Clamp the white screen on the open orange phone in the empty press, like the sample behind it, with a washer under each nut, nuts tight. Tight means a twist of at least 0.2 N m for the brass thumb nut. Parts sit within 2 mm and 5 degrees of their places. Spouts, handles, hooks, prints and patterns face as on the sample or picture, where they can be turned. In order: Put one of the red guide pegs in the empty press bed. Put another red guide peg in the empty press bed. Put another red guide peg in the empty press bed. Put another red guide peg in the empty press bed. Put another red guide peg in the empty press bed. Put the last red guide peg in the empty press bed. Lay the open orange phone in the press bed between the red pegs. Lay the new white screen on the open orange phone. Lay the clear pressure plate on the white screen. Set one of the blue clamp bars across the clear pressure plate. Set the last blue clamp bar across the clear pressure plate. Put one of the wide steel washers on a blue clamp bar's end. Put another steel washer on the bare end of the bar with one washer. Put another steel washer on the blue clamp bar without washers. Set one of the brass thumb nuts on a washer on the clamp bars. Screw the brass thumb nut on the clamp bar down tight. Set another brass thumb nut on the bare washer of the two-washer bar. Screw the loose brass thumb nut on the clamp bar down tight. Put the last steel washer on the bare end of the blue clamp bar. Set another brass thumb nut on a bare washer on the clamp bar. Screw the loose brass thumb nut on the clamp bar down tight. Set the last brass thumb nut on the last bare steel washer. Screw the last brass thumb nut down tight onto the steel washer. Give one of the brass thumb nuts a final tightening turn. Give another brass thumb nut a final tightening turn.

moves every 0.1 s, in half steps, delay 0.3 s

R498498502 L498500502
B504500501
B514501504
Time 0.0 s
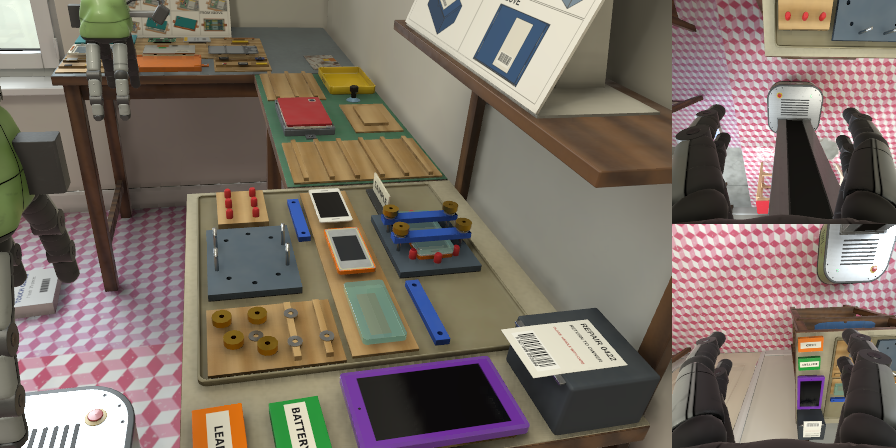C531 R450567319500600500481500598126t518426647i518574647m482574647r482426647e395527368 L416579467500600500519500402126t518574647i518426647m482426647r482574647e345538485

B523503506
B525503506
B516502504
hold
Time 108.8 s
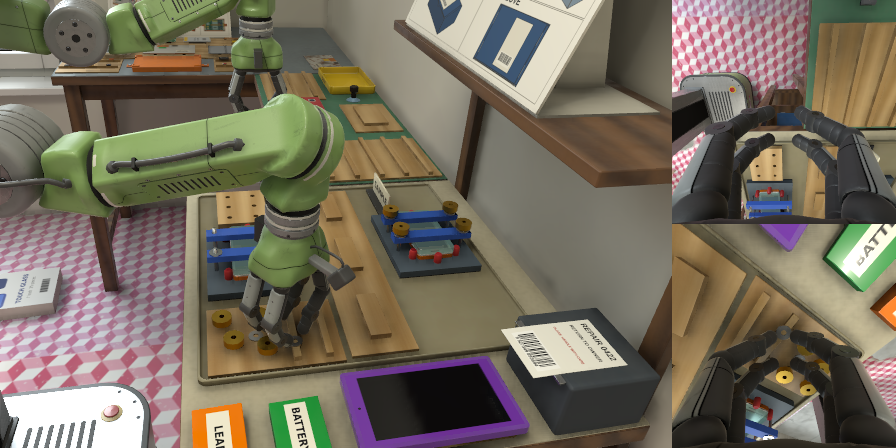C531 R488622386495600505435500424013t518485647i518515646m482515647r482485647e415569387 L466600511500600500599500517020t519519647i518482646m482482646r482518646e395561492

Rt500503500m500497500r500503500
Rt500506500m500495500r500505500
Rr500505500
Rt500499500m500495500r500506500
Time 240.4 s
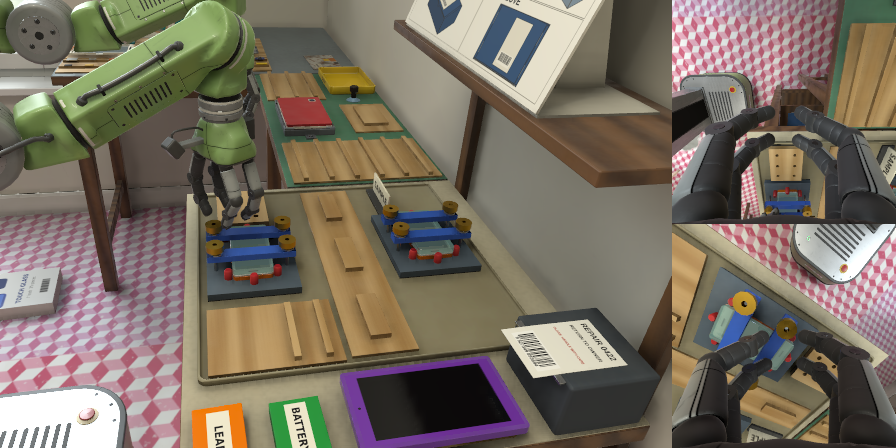C531 R463610436499600501430499572031t518476646i518524646m482523646r482477646e398571400 L453601509500600500599500517020t519519647i518482646m482482646r482518646e382560490

R594502462498560498500
R573512470500550498500
R543528480500530498500
R517530490500514498500
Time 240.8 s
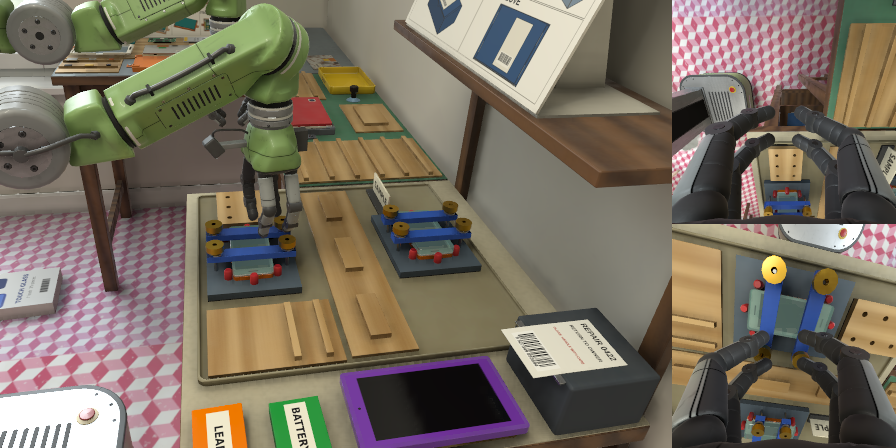C531 R482610429498600500464500593031t518476646i518524646m482523646r482477646e412569402 L454601509500600500599500517020t519519647i518482646m482482646r482518646e382560490

R503516496
hold
R498500500500500498500
hold
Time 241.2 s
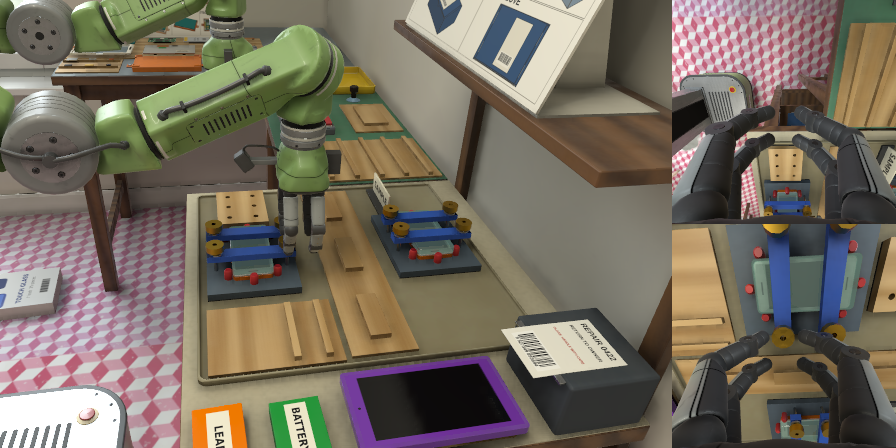C531 R491615425499600500483500598031t518476646i518524646m482523646r482477646e420570402 L453601509500600500599500517020t519519647i518482646m482482646r482518646e381560490

hold
hold
hold
hold
Rt500502500i500498500m500498500r500502500
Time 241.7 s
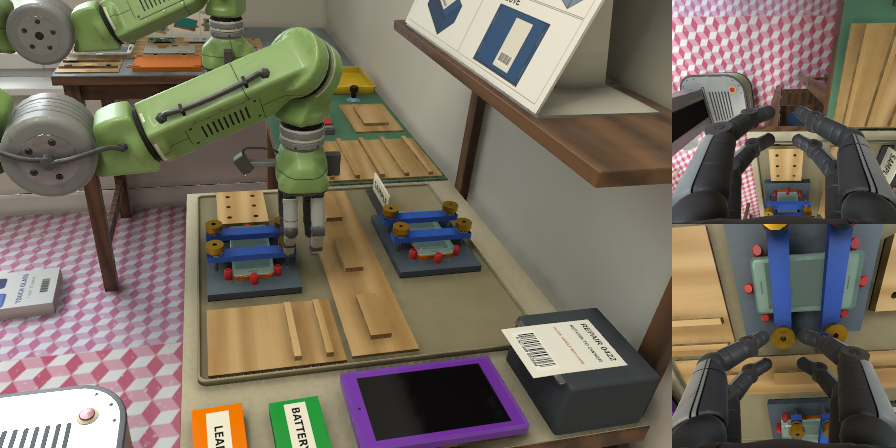C531 R491615426500600500483500599031t518476646i518524646m482523646r482477646e420571402 L453601509500600500599500517020t519519647i518482646m482482646r482518646e381560490

R498498500500502498500t500505500i500496500m500496500r500505500
Ri500496500m500496500
R496498499500500500500t500505500i500496500m500496500r500505500
Rt500499500i500496500m500496500r500505500
Rt500499500i500496500m500496500r500505500
R498500500i500501500m500496500r500505500
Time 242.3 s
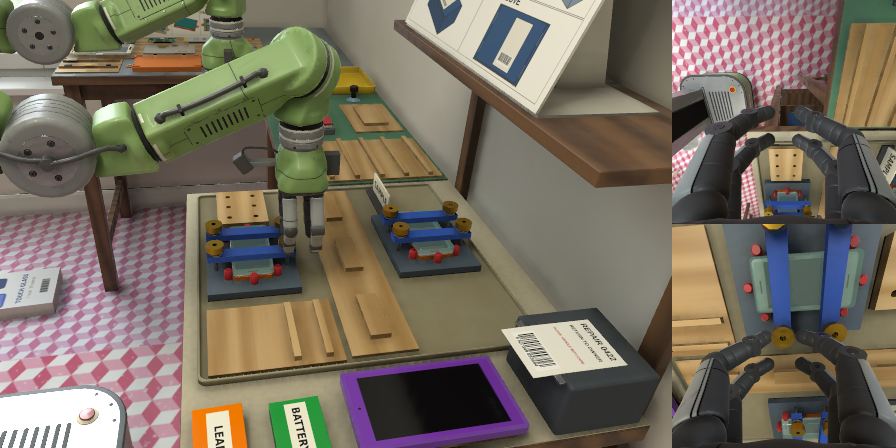C531 R491615426501600500484500599024t518480647i518521646m482520646r482481646e419571401 L453601509500600500599500517020t519519647i518482646m482482646r482518646e381560490

Ri500501500m500495500r500505500
Rr500505500
Rm500495500r500505500
Rm500495500r500505500
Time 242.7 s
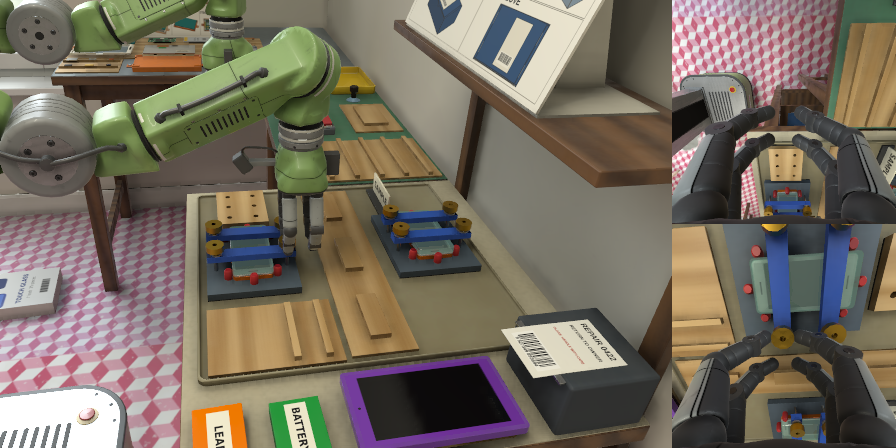C531 R490615426500600500483500599023t518479647i518518647m482516646r482486647e419571402 L453601509500600500599500517020t519519647i518482646m482482646r482518646e381560490

Rm500495500r500505500
Rm500495500r500504500
Rm500495500
Rt500512496i500484494m500485493r500515492
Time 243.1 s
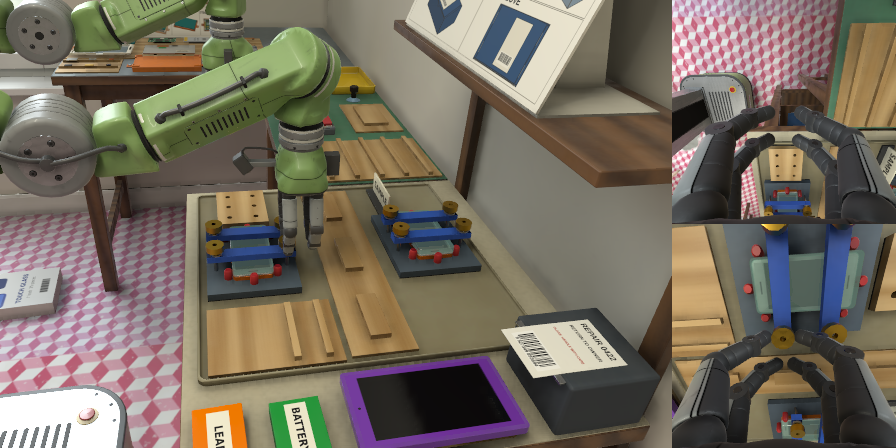C531 R490615426500600500483500599024t518479647i518519647m482510647r482492647e419571401 L453601509500600500599500517020t519519647i518482646m482482646r482518646e381560490

Rt500503500i500498500m500497499r500502499
Rt500504499i500495499m500492497r500508497
Rt500515494i500479491m500477487r500523487
Rt500526487i500464480m500464475r500537475
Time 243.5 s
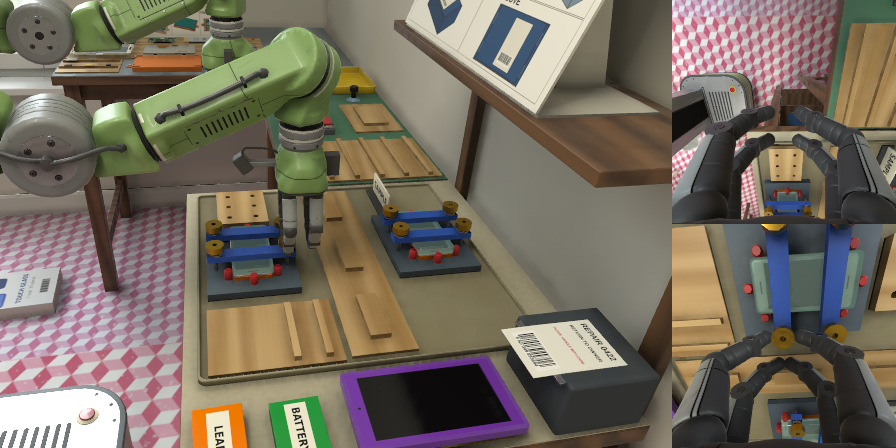C531 R490615426500600500483500599021t518481646i518518646m482506647r482494647e419571401 L453601509500600500599500517020t519519647i518482646m482482646r482518646e381560490

Rt500529484i500461475m500460469r500540469
Ri500461476m500460470
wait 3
R498496500
hold
R498494502
hold
hold
R498496500500502500500
R498496500500510500500
R498496498500522500500
R499496494500540500500
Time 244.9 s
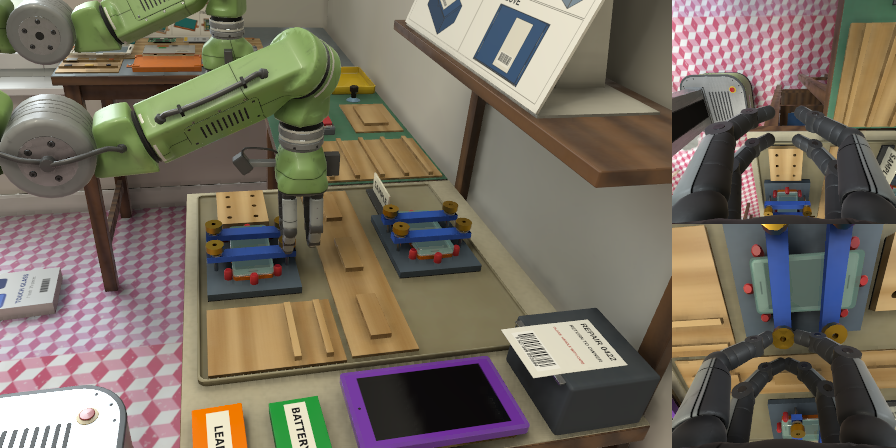C531 R490615426500600500483500599017t518483646i518516646m482505646r482496646e419571401 L454601508500600500599500517020t519519647i518482646m482482646r482518646e381560490

R499496492500556500500
R497496490500564500500
R497496490500566500500
R495496491500568500500
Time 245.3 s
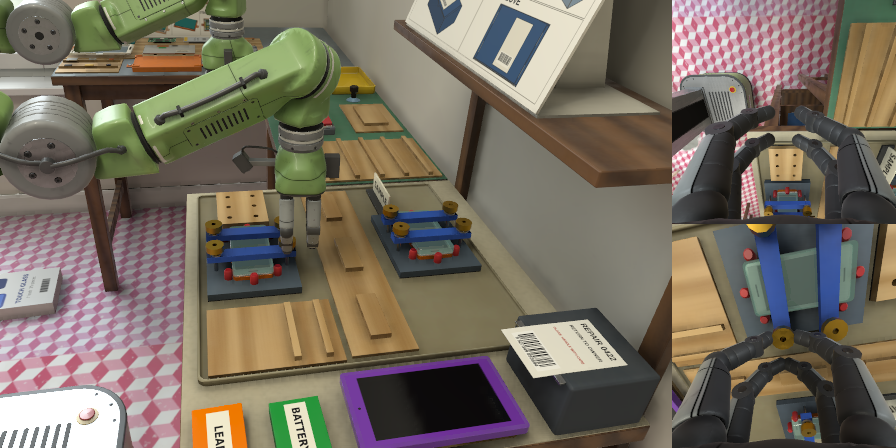C531 R491615425500600500503500600017t517483646i518516646m482505646r482496646e419572401 L453601508500600500599500517020t519519647i518482646m482482646r482518646e381560490

R493496491500568500500
R493496491500568500500
R491496493500566500500
R491496493500566500500
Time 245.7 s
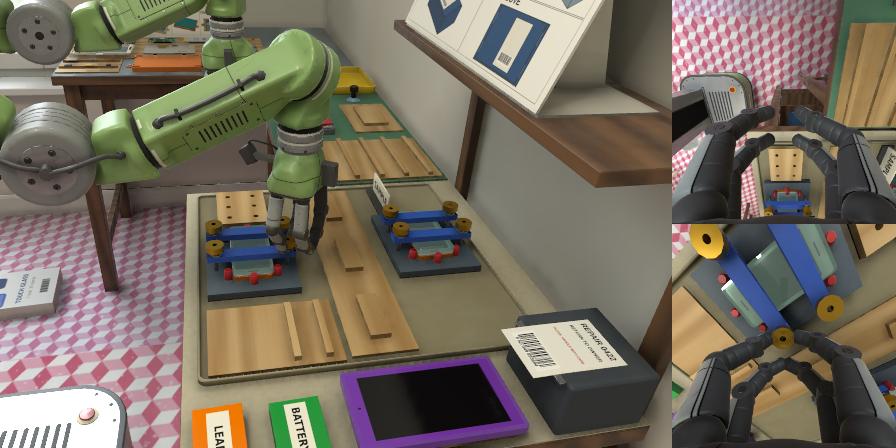C531 R490615423500600500542500591017t517483646i518516646m482505646r482496646e419574400 L453601508500600500599500517020t519519647i518482646m482482646r482518646e381560490

R491496495500564500500
R492496497500550500500
R494496497500534500500
R494496499500524500500
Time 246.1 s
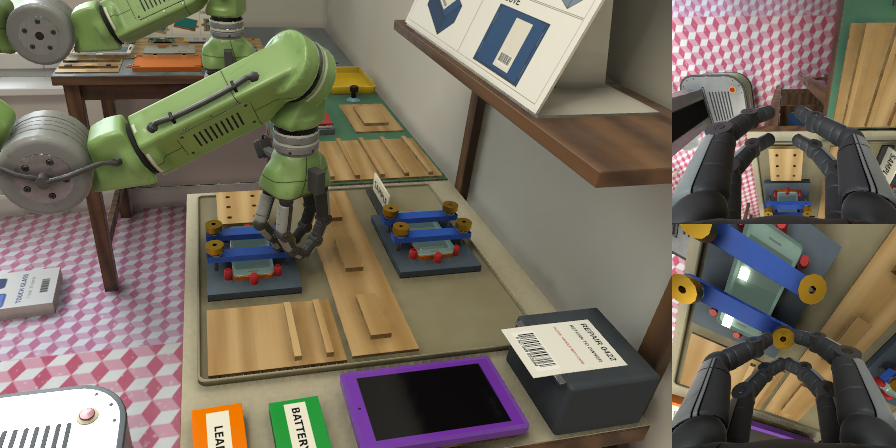C531 R489615421500600500579500562017t517483646i518516646m482505646r482496646e418576400 L453601508500600500599500517020t519519647i518482646m482482646r482518646e381560490

R496496499500524500500
R496496499500524500500
R494496499500526500500t502528485i499461476
R492496499500540500500i499461476
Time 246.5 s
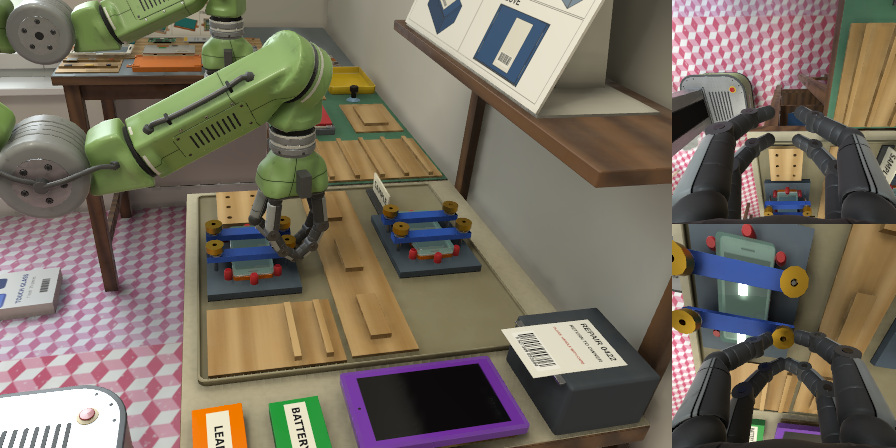C531 R488615421500600499593500537017t517483646i518516646m482505646r482496646e418577400 L453601509500600500599500517020t519519647i518482646m482482646r482518646e381560490

R490496499502552500500i498461476
R490496499502548500500i498461476
R494496499500534500500i498461476
R496496501500518500500i498461476
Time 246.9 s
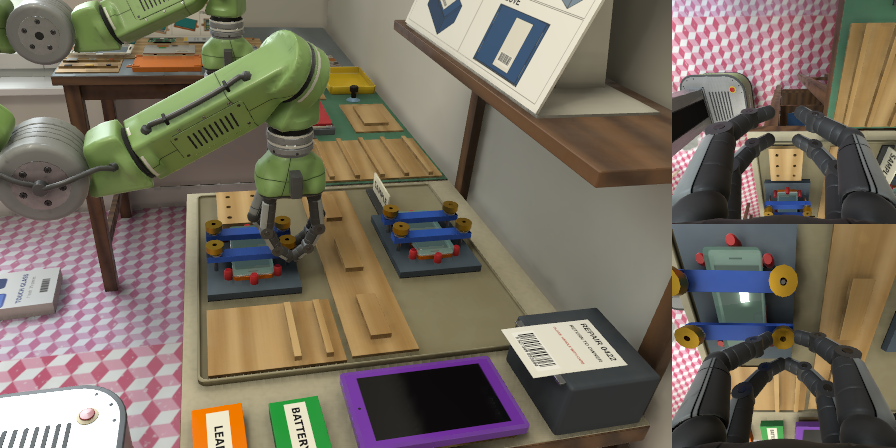C531 R487615420500600499598500519017t517483646i518516646m482505646r482496646e417578399 L453601508500600500599500517020t519519647i518482646m482482646r482518646e381560490

Ri498461476
Ri498461476
Ri498461476
Ri498461476
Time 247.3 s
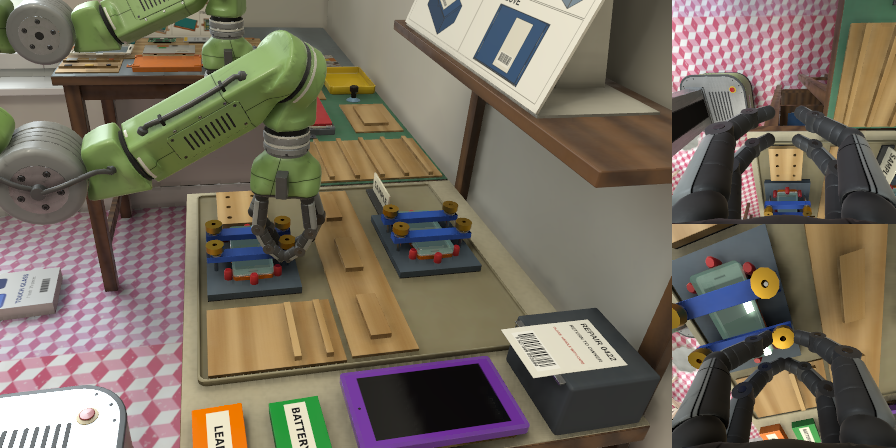C531 R486615420500600499600500493017t518483646i518516646m482505646r482496646e417579399 L453601508500600500599500517020t519519647i518482646m482482646r482518646e381560490

Ri498461476
Ri498461476
Ri498461476
Ri498461476
Ri498461476
Ri498461476
Ri498461476
Ri498461476
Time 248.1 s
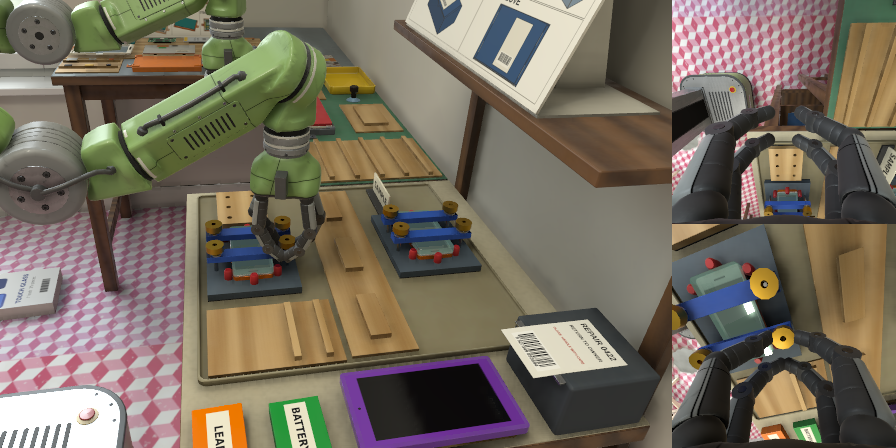C531 R486615420500600499600500493017t518483646i518516646m482505646r482496646e417579399 L453601508500600500599500517020t519519647i518482646m482482646r482518646e381560490

Ri498461476
Rt500518492i499475488m500474484r500526484
R498494500t500503499i500495499m500495498r500505498
Rt500499500i500501500m500501500r500499500
R498494500t500499500i500501500m500501500r500499500
R498494500t500499499i500501499m500501499r500499499
Rt500499499i500502499m500502499r500498499
R498496500t500493500i500508500m500510500r500490500
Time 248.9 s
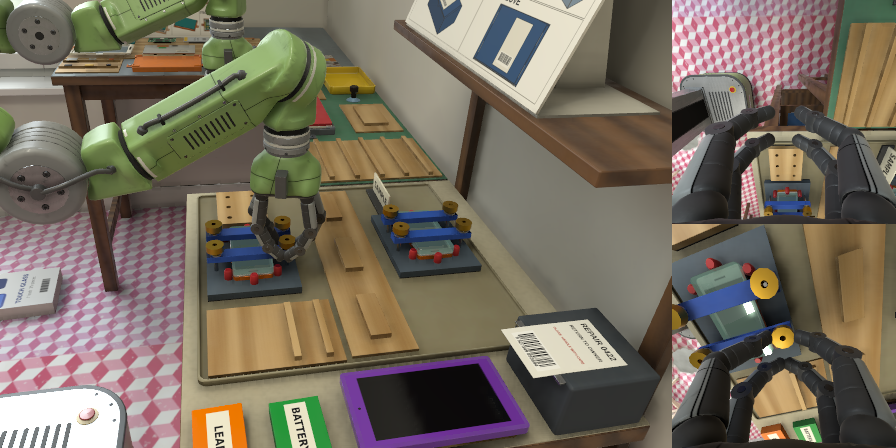C531 R486615420500600499600500493021t518481646i518517646m482507647r482494647e417579399 L453601509500600500599500517020t519519647i518482646m482482646r482518646e381560490

Rt500492500m500515500r500485500
Rt500494501i500505501r500486501
Rt500499500i500500501m500508500r500491500
Rt500503500
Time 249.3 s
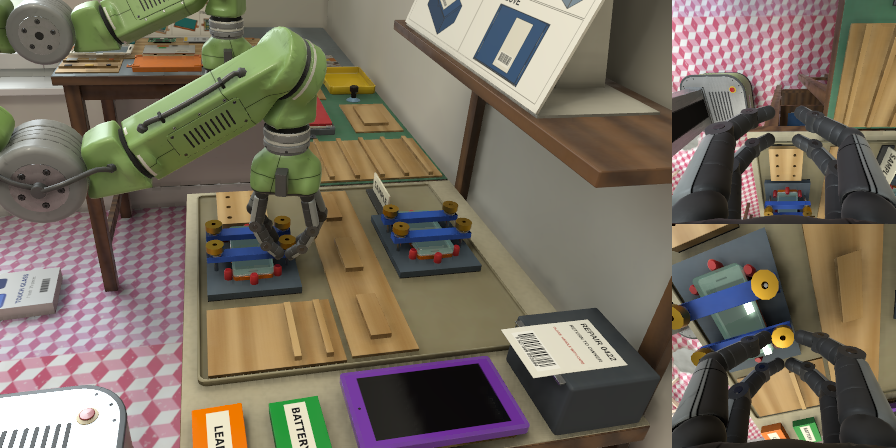C531 R486614420500600500600500493027t518478646i518521646m482510646r482491646e417578399 L453601509500600500599500517020t519519647i518482646m482482646r482518646e381560490

Rt500504500i500498500
hold
R498498500500488500500
R502498500500472500500
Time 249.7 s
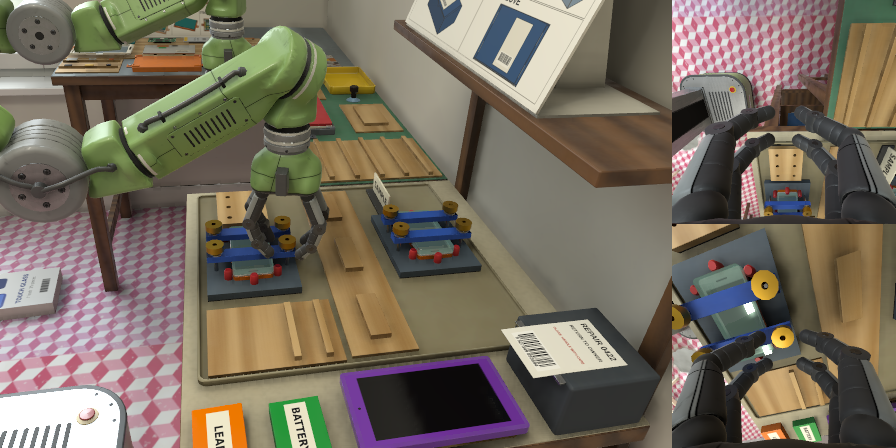C531 R486614420500600500600500493034t518474646i518524647m482523646r482477647e417578399 L453601509500600500599500517020t519519647i518482646m482482646r482518646e381560490

R506498501500444500500
R510498503500418500500
R509498505500402500500
R509498507500398500500
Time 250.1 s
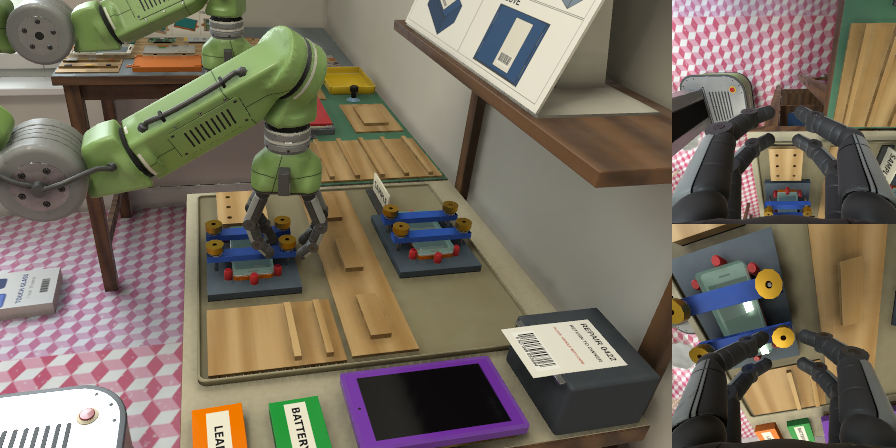C531 R486614420500600499600500502031t518476646i518524647m482523646r482477647e417578399 L453601509500600500599500517020t519519647i518482646m482482646r482518646e381560490

R507498509500398500500
R505498511500398500500
R503498510500400500500
R500498512500402500500
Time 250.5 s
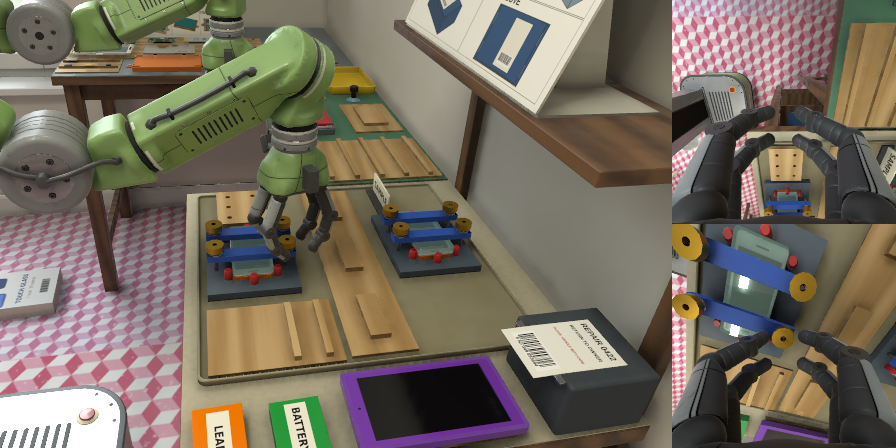C531 R489614422500600499579501561031t518476646i518524647m482523646r482477647e419575400 L453601509500600500599500517020t519519647i518482646m482482646r482518646e381560490

R499498510500420500500
R499498508500444500500
R497498504500470498500
R498500500500488500500
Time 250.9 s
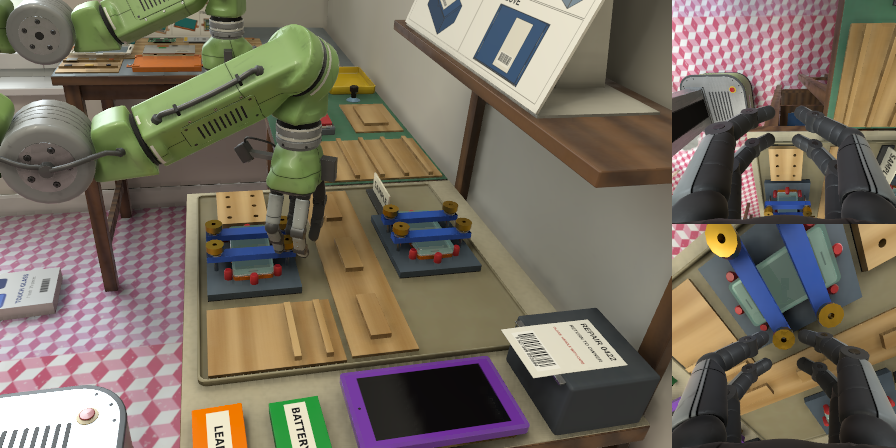C531 R490614424500600499519501598031t518476646i518524647m482523646r482477647e419572401 L453601509500600500599500517020t519519647i518482646m482482646r482518646e381560490

Re495474495
hold
Re494482499
hold
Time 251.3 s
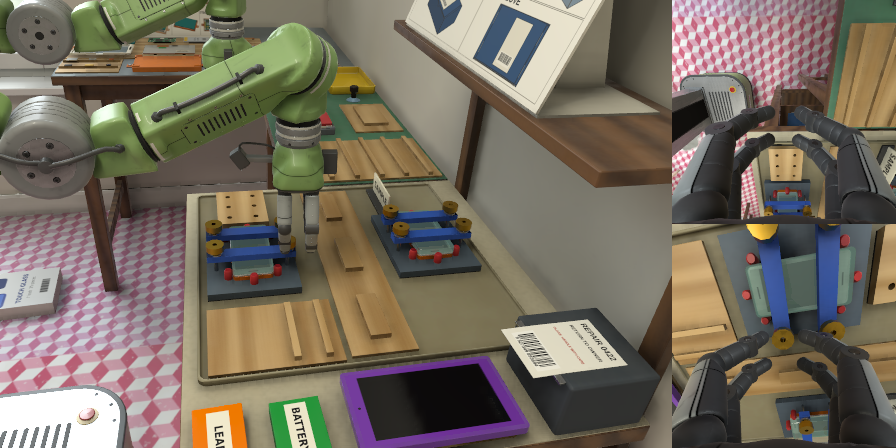C531 R490614425500600499492501600031t518476646i518524647m482523646r482477647e419572401 L453601509500600500599500517020t519519647i518482646m482482646r482518646e381560490

hold
R498498500502500498500
R500500500
R502502498
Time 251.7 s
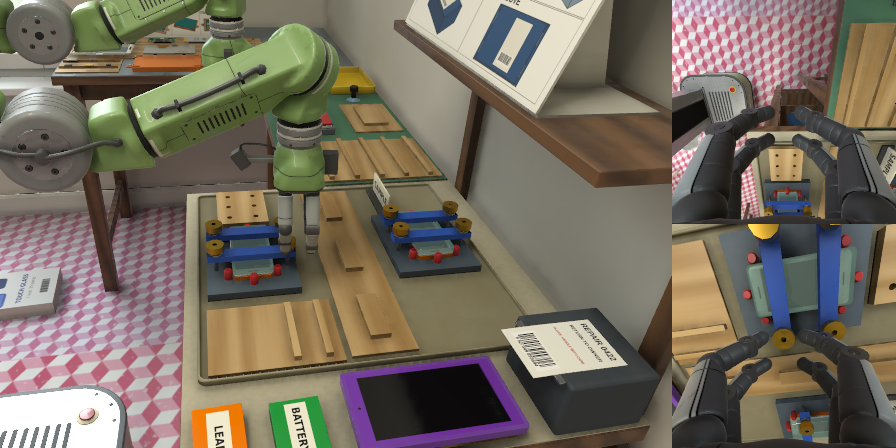C531 R490614425500600499492501600031t518476646i518524647m482523646r482477647e418569401 L453601509500600500599500517020t519519647i518482646m482482646r482518646e381560490

R502502500
R500502500
hold
hold
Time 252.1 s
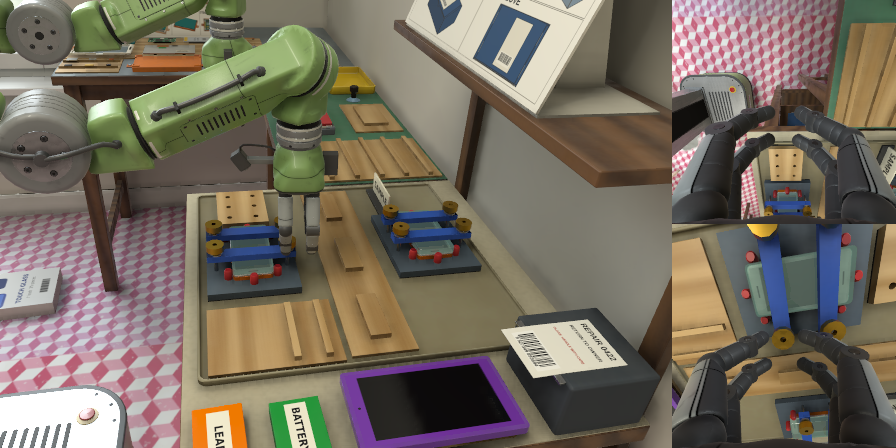C531 R490614425501600500492500600031t518476646i518524647m482523646r482477647e418570401 L453601509500600500599500517020t519519647i518482646m482482646r482518646e381560490

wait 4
R496500497
hold
hold
hold
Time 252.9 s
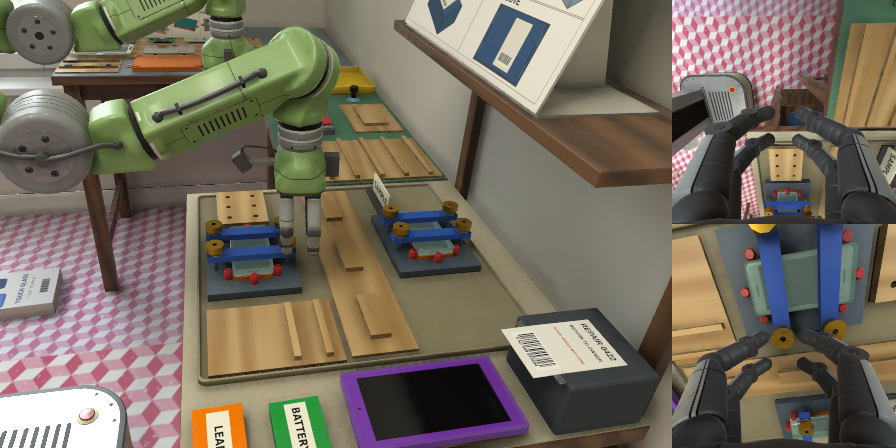C531 R490615425501600500492500600031t518476646i518524647m482523646r482477647e419570401 L453601509500600500599500517020t519519647i518482646m482482646r482518646e381560490

R500498500500502500500
hold
R500498500
R500498500500500502500
Rt500504500i500495500m500496500r500505500
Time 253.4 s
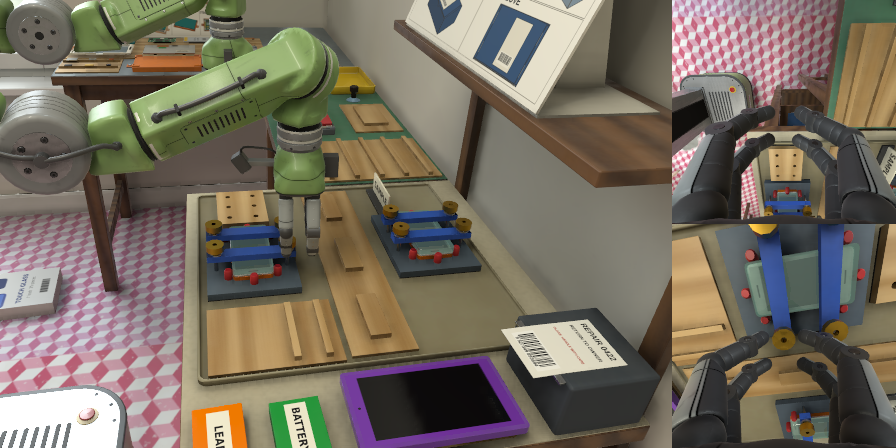C531 R490615425501600500492500600031t518476646i518524647m482523646r482477647e418570401 L453601509500600500599500517020t519519647i518482646m482482646r482518646e381560490

hold
Rt500504500i500495500m500496500r500505500
Rt500504500i500495500m500496500r500505500
Rt500504500i500495500m500496500r500505500
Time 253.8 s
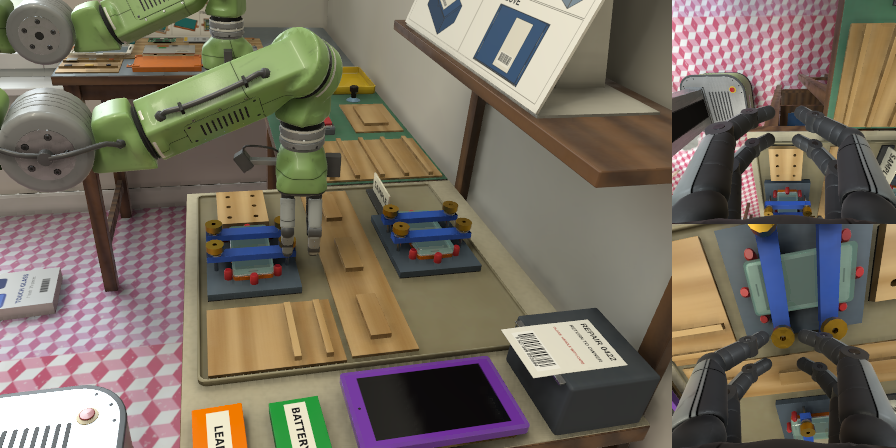C531 R491615425500600500493500600030t518477646i518523647m482523646r482478647e419569401 L453601509500600500599500517020t519519647i518482646m482482646r482518646e381560490

Rt500499500i500499500m500496500r500505500
Rm500496500r500505500
Ri500500499m500496500r500505500
Rm500496500r500505500
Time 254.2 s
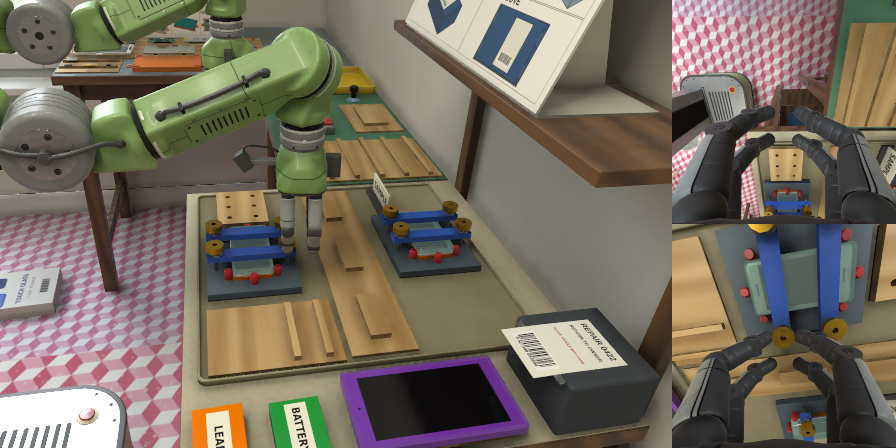C531 R491615425500600500493500600021t518481647i518518647m482517646r482485647e419569401 L453601509500600500599500517020t519519647i518482646m482482646r482518646e381560490

Rm500496500r500505500
Rm500496500r500505500
Rm500496500r500505500
Rm500495500
